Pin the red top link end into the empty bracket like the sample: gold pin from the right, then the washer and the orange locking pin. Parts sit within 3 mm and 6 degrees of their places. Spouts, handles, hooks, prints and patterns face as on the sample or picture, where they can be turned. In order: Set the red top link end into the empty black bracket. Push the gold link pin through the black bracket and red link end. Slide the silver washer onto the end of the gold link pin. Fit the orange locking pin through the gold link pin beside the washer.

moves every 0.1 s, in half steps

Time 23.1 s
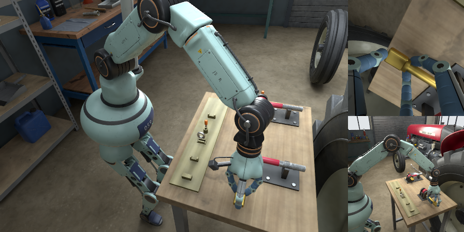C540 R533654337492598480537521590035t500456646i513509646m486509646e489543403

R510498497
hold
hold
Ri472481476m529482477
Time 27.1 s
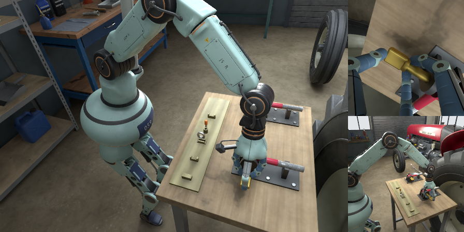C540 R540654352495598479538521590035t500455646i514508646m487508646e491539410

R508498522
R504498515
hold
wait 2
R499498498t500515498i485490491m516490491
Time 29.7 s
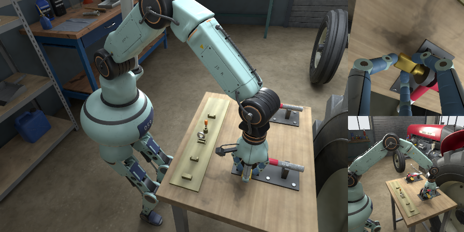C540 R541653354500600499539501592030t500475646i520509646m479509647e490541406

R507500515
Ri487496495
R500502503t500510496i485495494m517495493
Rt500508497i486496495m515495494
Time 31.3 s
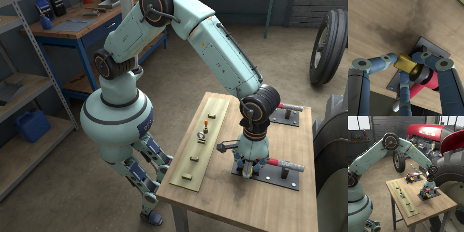C540 R542653357500600499539501592034t500473646i521509647m477509647e490540407

R497492497t500493500i508506500m493506500
R497478497i507506500m493507499
R494460499t500498500i504504500m496505499
R489454506i501502500m499502500
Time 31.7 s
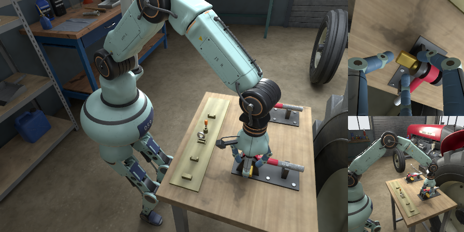C540 R541647357500600499539501592048t500468646i528515647m471516646e488538408

R478466523m501500500
R465486546500502500500m501500500
R453500569500504500500
R442508585503506500500
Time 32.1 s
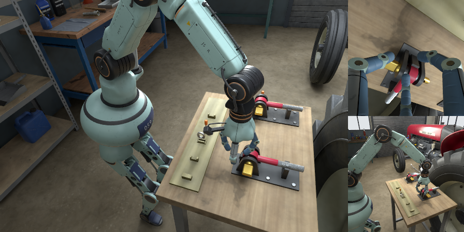C540 R533645368500600499541501591048t500468646i527515647m472516647e482529415

R437512594503506500500
R436512595501506502500
R436516595501506502500
R439520593503504500500
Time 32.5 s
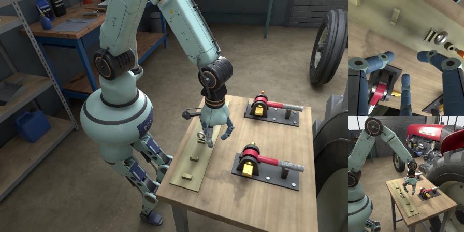C540 R519648389500600499545500589048t500468646i527515647m472516647e475520425

R446522582502504499500
R456522566500504500500
R469518545501504502500
R481512528
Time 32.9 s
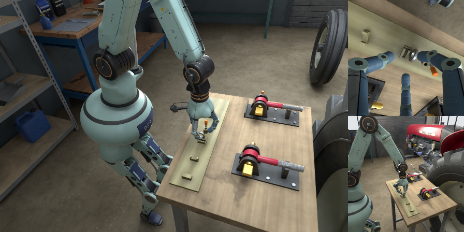C540 R510652402501600499547500588048t500468646i527515647m472516647e471516431

hold
R497502503
R500500500
hold
hold
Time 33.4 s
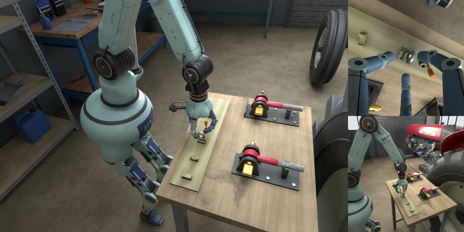C540 R510652403500600500547500588048t500468646i527515647m472516647e470516431

hold
R500510500
R500522500
R500530500
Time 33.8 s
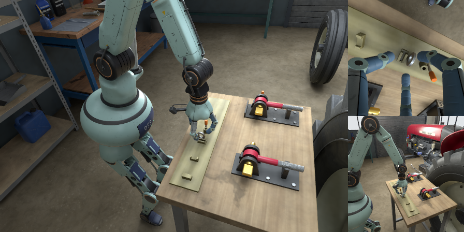C540 R510655403500600500547500588048t500468646i527515647m472516647e472517430

R500532500
R500528500
R500520500
R500510500
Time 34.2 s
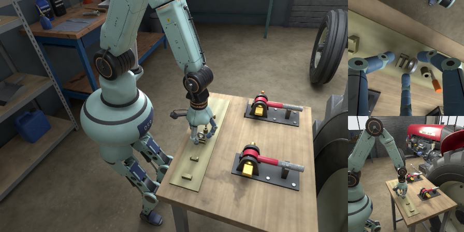C540 R509661403500600500547500588048t500468646i527515647m472516647e476520427

hold
hold
R500500500t500504500i496498500m504498500
hold
Rt500504500i496498500m504498500
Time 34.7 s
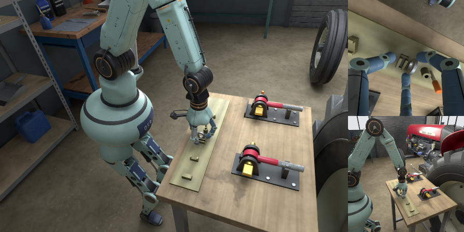C540 R509661403500600500547500588042t500471646i525514647m474515647e477520427

Rt500504500i496498500m504498500
Rt500504500i496498500m504498500
Rt500501500i497498499m503498499
Rt500503498i494497497m506497497
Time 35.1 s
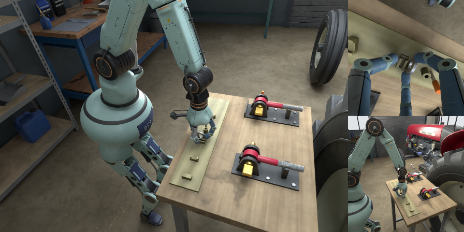C540 R509661403500600500547500588035t500476646i522512647m477513647e477520427

Rm506497497
Rt500504499i492497498m508497498
hold
Ri492498498
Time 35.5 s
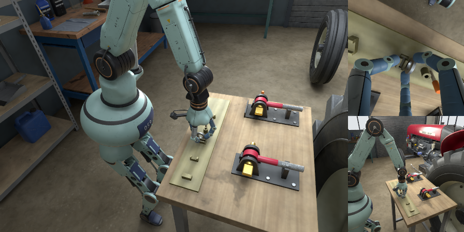C540 R509661403500600500547500588031t500479645i522510646m478511646e477520427

hold
hold
hold
R500486500
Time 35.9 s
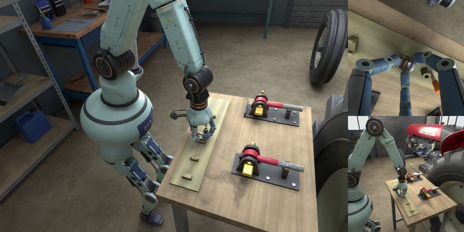C540 R509661403500600500547500588030t500480645i522510646m478510646e477520427

R500470500
R500454500500502500500
R504446499500508500500
R513454497500526500500
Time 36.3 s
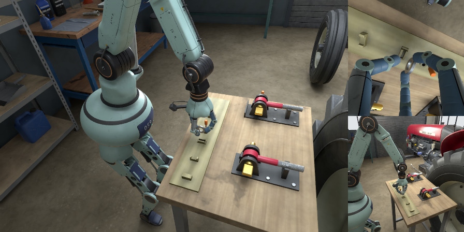C540 R510652403501600500550500587030t500480645i522510646m478510646e470516432

R522470495500544500500
R535484492500566500500
R542492492500582500500
R547496491500592500500
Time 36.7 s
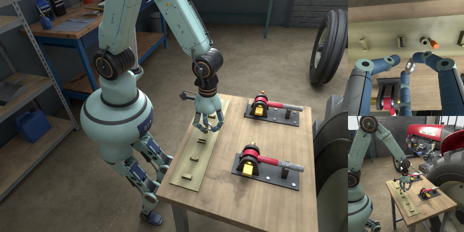C540 R518647401500600499588500548030t500480645i522510646m478510646e471516432

R547496491502594499500
R548496490502596499500
R545496489500596500500
R548496490499596498500
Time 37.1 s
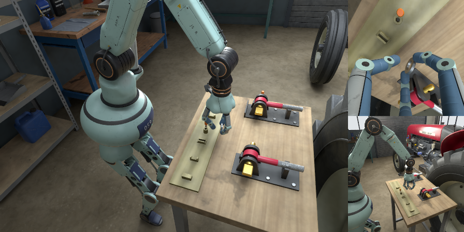C540 R528646399499600499597500477030t500480645i522510646m478510646e476519430

R548494490500594497500
R547494491502594499500
R547496491500596500500
R547498491499594498500
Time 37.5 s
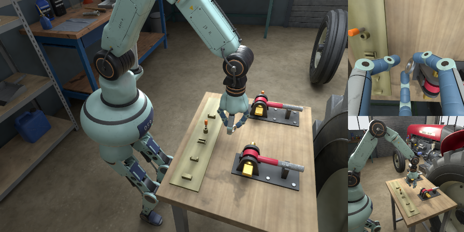C540 R539645397499600500558500419030t500480645i522510646m478510646e482523429

R547496491499594498500
R547494491502596499500
R545496489502594499500
R542498489499584498500
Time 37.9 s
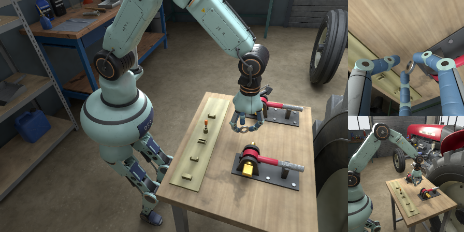C540 R549644395499600500492500400030t500480645i522510646m478510646e487527427

R538504490499570498500
R531522488499548498500
R523540484500526500500
R516542485
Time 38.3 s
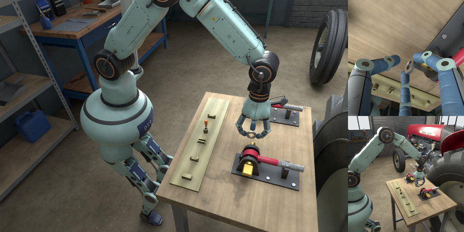C540 R555650392499600500462500408030t500480645i522510646m478510646e493533424

R510532487
R505516493499500498500
hold
hold
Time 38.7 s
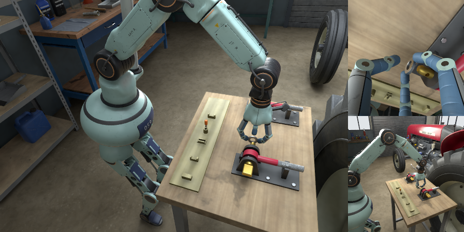C540 R556653391500600499462499408030t500480645i522510646m478510646e495536423

hold
hold
R498500491
R496500483
R495500478
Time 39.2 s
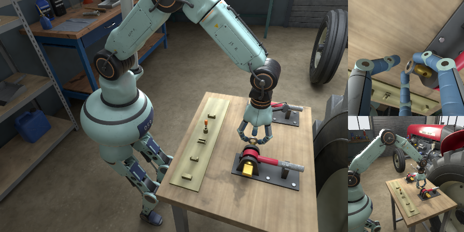C540 R556653389500600499462499408030t500480645i522510646m478510646e495536422

R492500478
R492500481
R492500481
R493500482
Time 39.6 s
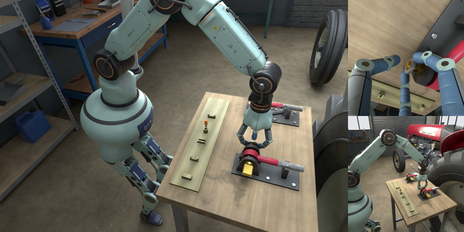C540 R554653384500600499462499408030t500480645i522510646m478510646e495537420

R494500487
R497500493
hold
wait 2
R499500498t500499501i494499498m506499498
